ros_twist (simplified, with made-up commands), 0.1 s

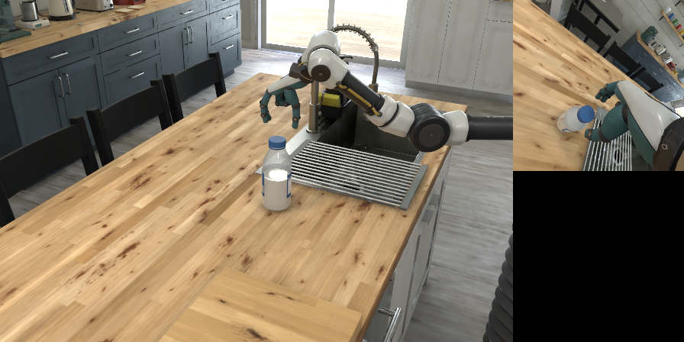R 653 -455 1180, 0 0 -100, 63 -77 0, 68, tips 15 6 125, 24 88 125, 6 89 126, -10 41 65, -21 39 59. Camera 1082 724 1710, -26 -84 -48, -96 30 -1

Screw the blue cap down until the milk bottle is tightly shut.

twist: {linear: {x: -0.138, y: 0.061, z: 0.121}, angular: {x: 0.00, y: 0.00, z: 0.00}}
gripper: {position: 0.067}
thumb: {thumb_x: 0.000, thumb_y: 0.000, thumb_z: 0.000}
index: {index_x: 0.000, index_y: 0.000, index_z: 0.000}
middle: {middle_x: 0.000, middle_y: 0.000, middle_z: 0.000}
ring: {ring_x: 0.000, ring_y: -0.010, ring_z: 0.007}
little: {little_x: 0.000, little_y: 0.000, little_z: 0.000}
